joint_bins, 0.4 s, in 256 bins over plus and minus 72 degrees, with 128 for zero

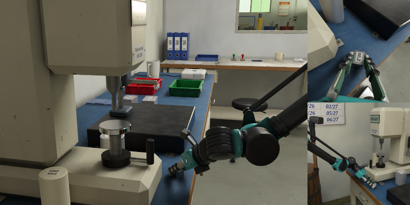R joints -101 4 131 -46 67 69, 276 512 963, 58 51 -64, 66 -75 0, 32. Camera -658 412 1450, 95 18 -26, 19 -98 0

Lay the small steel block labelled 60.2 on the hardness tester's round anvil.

128 123 119 128 128 128 0
